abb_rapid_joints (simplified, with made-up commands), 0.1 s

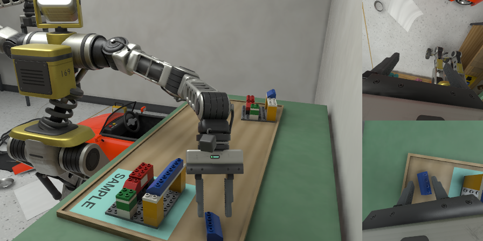R joints 123 111 39 46 108 69 9, -392 -683 878, -43 -16 -89, -35 94 0, 44. L joints 14 113 12 118 123 -101 31, 288 364 1074, 0 0 -100, 0 -100 0, 110. Torso joints 339. Base. Camera -891 -794 1272, 87 32 -37, 34 -94 0
T_ROB_R: MoveAbsJ [122.7,111.3,39.4,46.2,107.9,68.8,8.8], v10, fine, tool0;
T_ROB_R: g_MoveTo 43.6;
T_ROB_L: MoveAbsJ [14.0,113.2,12.3,117.9,123.3,-101.4,31.0], v10, fine, tool0;
T_ROB_L: g_MoveTo 110.0;
Set_torso [338.5];
Set_base [0.0,0.0,0.0];

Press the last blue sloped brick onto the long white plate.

T_ROB_R: MoveAbsJ [122.9,111.2,39.4,46.4,107.8,68.7,8.7], v10, fine, tool0;
Set_base [0.1,0.0,0.0];
